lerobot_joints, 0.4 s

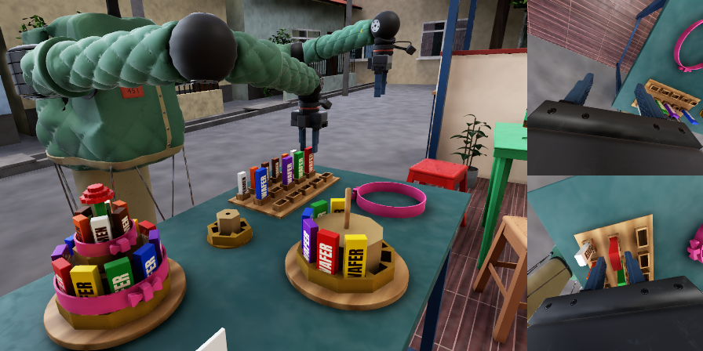R joints 94 -2 -100 99 -88 79 14, 569 306 107, 0 0 -100, 100 -6 0, 34. L joints 97 73 -87 103 -86 99 -143, 716 540 267, 0 0 -100, 12 -99 0, 74. Torso joints 629. Base. Camera 1057 -617 391, -56 76 -34, 81 58 -4
{"right_j1.pos": 94.5, "right_j2.pos": -1.8, "right_j3.pos": -100.2, "right_j4.pos": 99.1, "right_j5.pos": -87.9, "right_j6.pos": 79.0, "right_j7.pos": 13.6, "right_grip.pos": 31, "left_j1.pos": 97.3, "left_j2.pos": 73.1, "left_j3.pos": -87.3, "left_j4.pos": 103.0, "left_j5.pos": -86.2, "left_j6.pos": 98.8, "left_j7.pos": -143.0, "left_grip.pos": 67, "t1.pos": 629.1, "forward.pos": 0.0, "left.pos": 0.0, "turn_left.pos": 0.0}

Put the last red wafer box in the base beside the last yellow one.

{"right_j1.pos": 94.1, "right_j2.pos": -1.8, "right_j3.pos": -100.4, "right_j4.pos": 99.1, "right_j5.pos": -88.3, "right_j6.pos": 78.6, "right_j7.pos": 13.6, "right_grip.pos": 31, "left_j1.pos": 97.3, "left_j2.pos": 73.1, "left_j3.pos": -87.3, "left_j4.pos": 103.0, "left_j5.pos": -86.2, "left_j6.pos": 98.8, "left_j7.pos": -143.0, "left_grip.pos": 67, "t1.pos": 629.2, "forward.pos": 0.0, "left.pos": 0.0, "turn_left.pos": 0.0}
